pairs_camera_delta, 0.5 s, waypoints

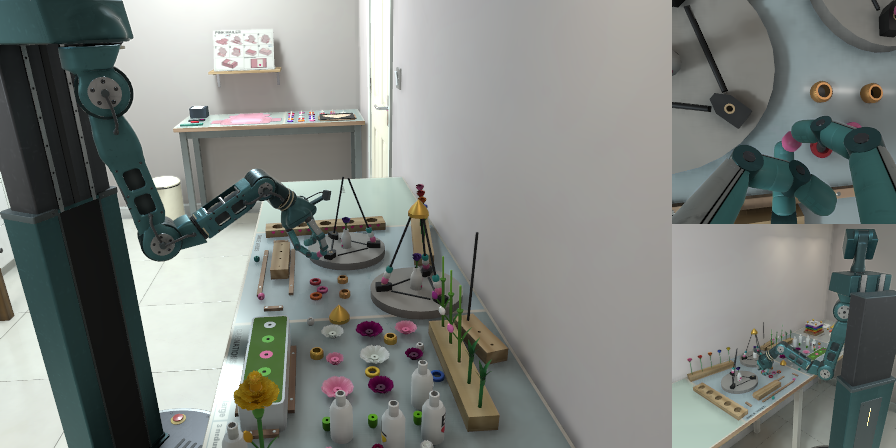R -42 72 1354, 50 85 17, -40 40 -82, 22, tips 0 29 104, 14 8 149, -12 7 154. Base. Camera 620, -3 -93 -36

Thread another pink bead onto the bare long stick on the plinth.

position x=-16 y=+3 z=+5 rotation rx=+14.2 ry=+9.2 rz=+8.8 grip=-15 thumb thumb_x=+0 thumb_y=+0 thumb_z=+0 index index_x=-4 index_y=-2 index_z=-2 middle middle_x=+6 middle_y=-4 middle_z=-3 | base forward=+0 left=+0 turn_left=+0.0
